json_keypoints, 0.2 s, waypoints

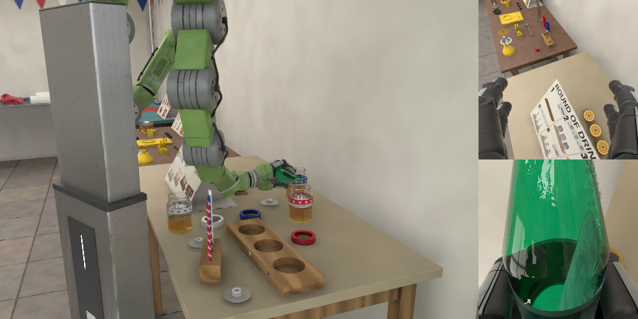R 538 -151 125, 95 -31 -2, -6 -14 -99, 0, tips 18 -8 143, 18 3 140, -18 6 142, -18 -4 142. L 482 308 416, 63 44 -64, 58 -82 0, 126, tips 18 74 147, 18 -74 147, -18 -74 147, -18 74 147. Base. Camera -633 -959 543, 72 65 -25, 67 -75 -1
{"right": {"points": [423.8, -113.4, 126.8, 538.3, -149.8, 134.8, 537.1, -152.5, 115.0], "thumb": [18.4, -8.1, 143.2], "index": [18.4, 2.8, 139.5], "middle": [-18.4, 6.3, 142.4], "ring": [-18.4, -4.4, 141.8]}, "left": {"points": [406.3, 255.4, 493.1, 523.7, 248.4, 416.2, 439.6, 367.9, 415.9], "thumb": [18.4, 74.0, 146.6], "index": [18.4, -74.0, 146.6], "middle": [-18.4, -74.1, 146.5], "ring": [-18.4, 74.1, 146.5]}, "base": [0.0, 0.0, 0.000]}

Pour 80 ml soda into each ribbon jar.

{"right": {"points": [423.8, -113.4, 127.2, 538.3, -149.8, 135.0, 537.1, -152.5, 115.2], "thumb": [18.4, 8.3, 134.8], "index": [18.4, -14.8, 130.0], "middle": [-18.4, -19.0, 128.7], "ring": [-18.4, 20.2, 127.7]}, "base": [0.1, 0.1, 0.000]}
